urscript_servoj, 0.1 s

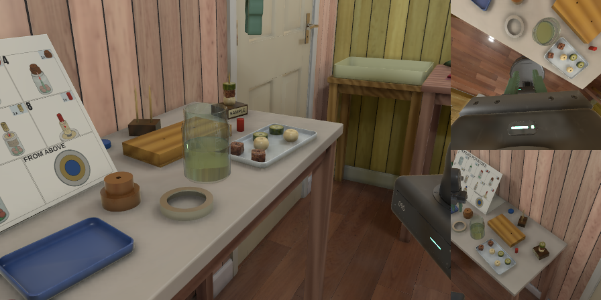R joints -6 14 80 0 85 5, 479 -22 287, 2 1 -100, 1 -100 -1, 28. Torso joints 435. Camera 551 628 340, -4 -93 -37, -100 5 -2
servoj([-0.1022, 0.2369, 1.4030, 0.0032, 1.4762, 0.0887])
rq_move(191)
set_torso([0.435])

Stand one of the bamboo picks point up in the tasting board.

servoj([0.0039, 0.3028, 1.3628, 0.0029, 1.4239, -0.0263])
